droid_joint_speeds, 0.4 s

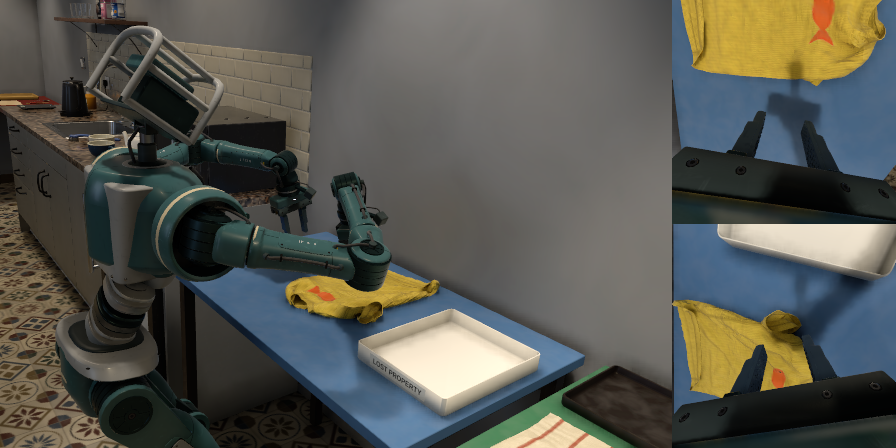R joints 77 37 -68 104 68 -105 -58, 498 -172 960, 24 -11 -97, -87 -47 -16, 46. L joints 98 37 -96 100 -95 81 -27, 509 140 954, 22 -2 -98, -98 1 -22, 47. Torso joints 354. Base. Camera -413 -1198 1507, 59 74 -31, 79 -61 5

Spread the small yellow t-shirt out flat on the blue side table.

[0.20, 0.05, -0.21, 0.06, 0.47, 0.04, 0.73, 0.55, 0.03, -0.02, 0.03, 0.18, 0.25, 0.19, 0.19, 0.55, -0.001, 0.000, 0.000, 0.000]
